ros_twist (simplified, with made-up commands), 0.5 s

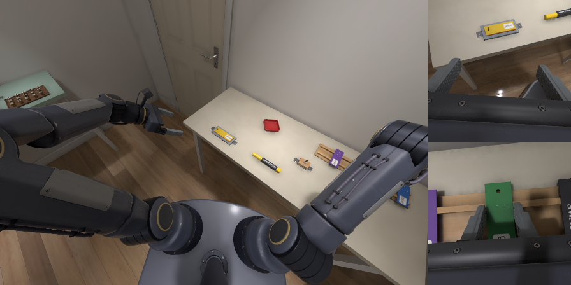R 440 -679 29, 48 -32 -82, -55 -84 0, 39. L 420 235 233, 43 -61 -67, -81 -58 1, 110. Base. Camera 43 10 683, 56 8 -83, 15 -99 0

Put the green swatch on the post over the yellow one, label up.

right_twist: {linear: {x: 0.008, y: 0.035, z: 0.076}, angular: {x: 0.00, y: 0.00, z: 0.04}}
right_gripper: {position: 0.035}
left_twist: {linear: {x: 0.000, y: 0.000, z: 0.000}, angular: {x: 0.00, y: 0.00, z: 0.00}}
left_gripper: {position: 0.110}
cmd_vel: {linear: {x: 0.000, y: 0.000}, angular: {z: 0.000}}
